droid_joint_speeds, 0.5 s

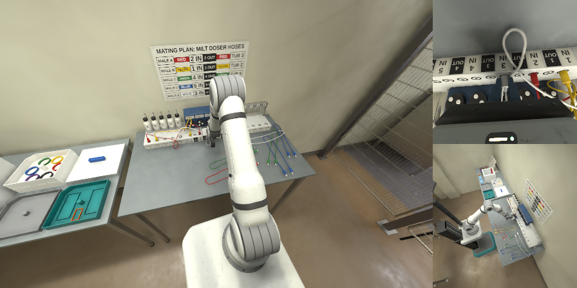R joints 4 46 108 0 -22 0, 734 -47 70, 74 -5 -67, 7 100 0, 14. Torso joints 566. Base. Head -17 47. Camera -1 127 747, 65 -20 -73, -29 -96 0

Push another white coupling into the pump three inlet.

[0.00, -0.10, 0.12, 0.00, -0.03, 0.00, 0.74, 0.000, 0.000, 0.000, 0.000, 0.00, 0.00]
